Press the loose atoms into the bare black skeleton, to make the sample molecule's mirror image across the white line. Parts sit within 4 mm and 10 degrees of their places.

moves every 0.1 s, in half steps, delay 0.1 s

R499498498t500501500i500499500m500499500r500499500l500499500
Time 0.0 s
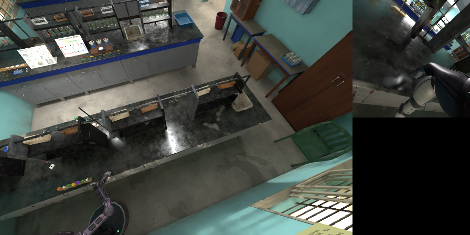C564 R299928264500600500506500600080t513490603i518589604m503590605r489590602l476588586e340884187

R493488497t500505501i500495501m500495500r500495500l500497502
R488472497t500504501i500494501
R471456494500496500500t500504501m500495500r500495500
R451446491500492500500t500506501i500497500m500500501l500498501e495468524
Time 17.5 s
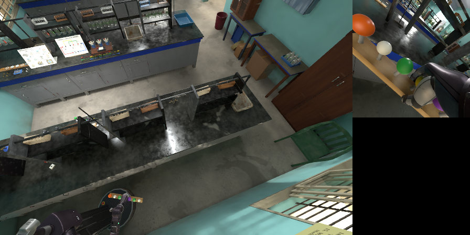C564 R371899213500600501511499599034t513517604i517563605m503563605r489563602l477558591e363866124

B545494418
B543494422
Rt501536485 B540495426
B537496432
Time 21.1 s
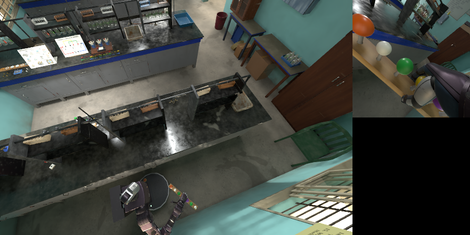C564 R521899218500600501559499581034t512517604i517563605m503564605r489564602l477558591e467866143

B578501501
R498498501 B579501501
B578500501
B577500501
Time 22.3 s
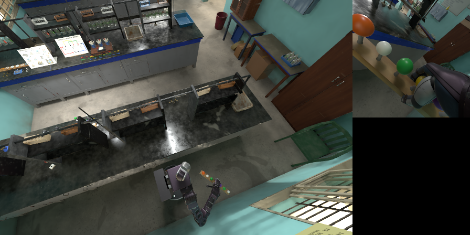C564 R607899251500600501558499581034t512517604i517563605m503564605r489564602l477558591e554866176

B559500501
B555500501
B551500500
B548500500
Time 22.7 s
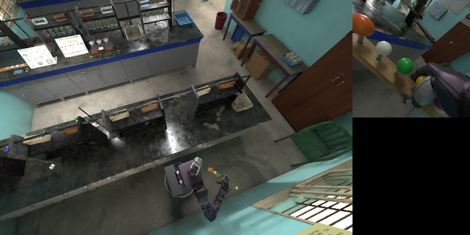C564 R630899259500600501558499581034t512517604i517563605m503564605r489564602l477558591e577866184

B544500500
B540500500
B535500501
B530500501
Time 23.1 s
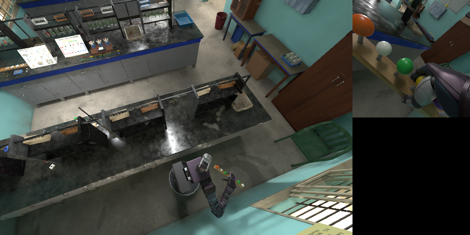C564 R646899265500600501558499581034t512517604i517563605m503564605r489564602l477558591e594866190

B526500500
B521500500
B516500500
B512500500
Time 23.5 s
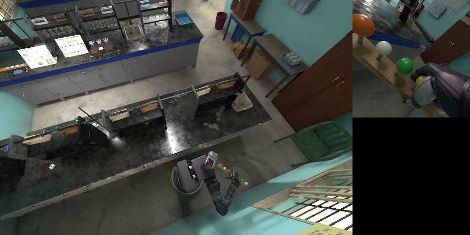C564 R655899269500600501558499582034t512517604i517563605m503564605r489564602l477558591e605866194

B507500500
Rt503536485i501479495 B503500500
B503500500
B507500500
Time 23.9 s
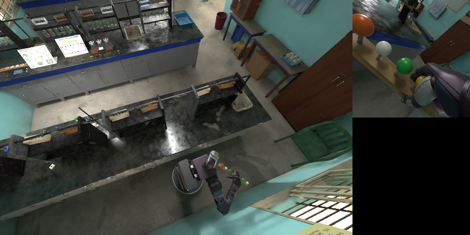C564 R658899270500600501558499581034t512517604i518563605m503564605r489564602l477558591e608866196

B513500500
B518500500
B522500500
B526501500
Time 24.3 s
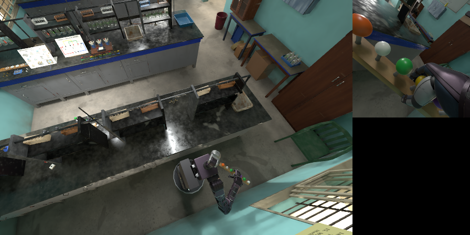C564 R663899272500600501558499581034t512517604i519563606m503564605r489564602l477558591e612866197

B531501500
B536500500
B540500501
B544500501
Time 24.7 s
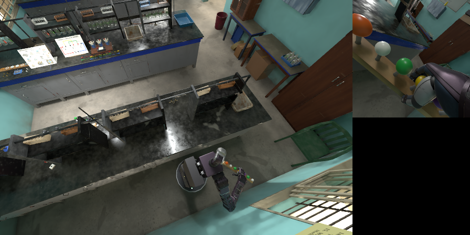C564 R675899276500600501558499581034t512517604i519563606m503564605r489564602l477558591e624866202

B548500500
B551500500
B555500500
Rt504536485 B558500501
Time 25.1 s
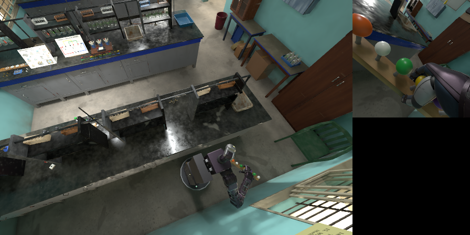C564 R694899284500600501558499582034t512517604i519563606m503564605r489564602l477558591e642866209

B561500501
B564500501
B567500500
B569500500
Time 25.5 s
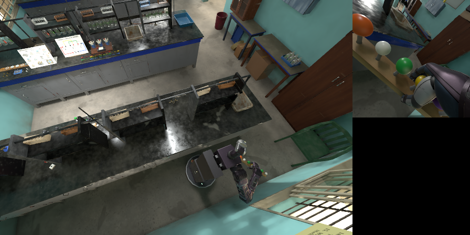C564 R717899293500600501558499582034t513517604i519563606m503564605r489564602l477558591e665866217

B572501500
B573501500
B574500501
B576500501
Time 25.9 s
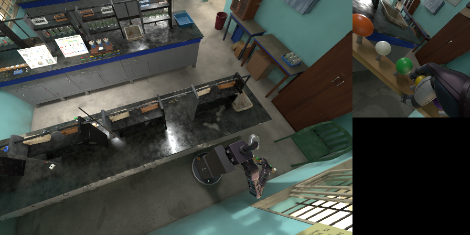C564 R745899303500600501558499582034t513517604i519563606m503564605r489564602l477558591e692866228

B577500501
B578500500
B577500500
B578500500
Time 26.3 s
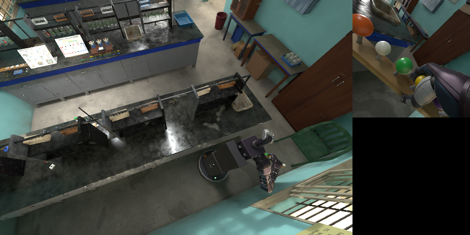C564 R775899315500600501558499582034t513517604i519563606m503564605r489564602l477558591e722866239

B579500501
B578500501
B577501501
B576501500
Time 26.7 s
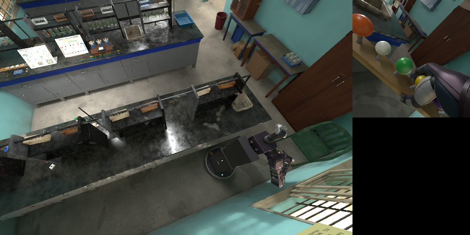C564 R804899327500600501557499582034t513517604i519563606m503564605r489564602l477558591e751866251

B575500500
B573500500
B571500501
B568500501
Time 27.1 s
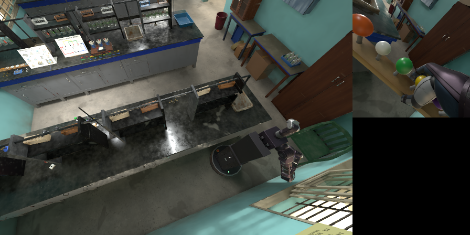C564 R833899338500600501557499582034t513517604i519563606m503564605r489564602l477558591e780866262

B566500500
B564500500
B562500500
B558500501
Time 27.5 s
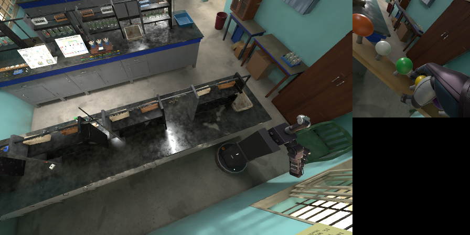C564 R858899347500600501557499582034t513517604i519563606m503564605r489564602l477558591e806866272

B555501500
B551500500
B547500500
B543500501
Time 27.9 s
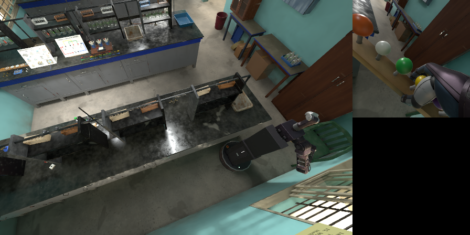C564 R879899356500600501557499582034t513517604i519563606m503564605r489564602l477558591e827866280

B539500501
B535500500
B530500500
B526500500
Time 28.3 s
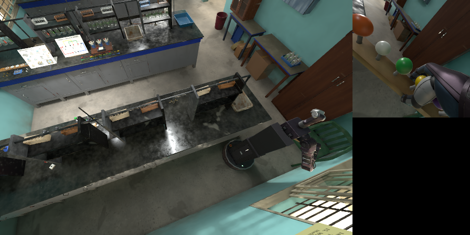C564 R893899361500600501557499582034t513517604i519563606m503564605r489564602l477558591e843866286

B521500500
Ri498479494m501488496r501494499 B517500500
B512500500
B507500500
